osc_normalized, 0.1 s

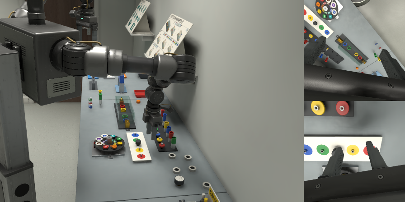R 441 -294 105, 0 1 -100, -35 -94 -1, 47. L 313 51 503, 0 0 -100, 0 100 0, 110. Base. Camera -480 -1149 808, 67 63 -39, 70 -71 7

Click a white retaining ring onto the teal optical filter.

[0.070, -0.117, -0.019, 0.001, 0.000, -0.034, 0.15, 0.000, 0.000, 0.000, 0.000, 0.000, 0.000, -1.00, 0.000, 0.000, 0.000]
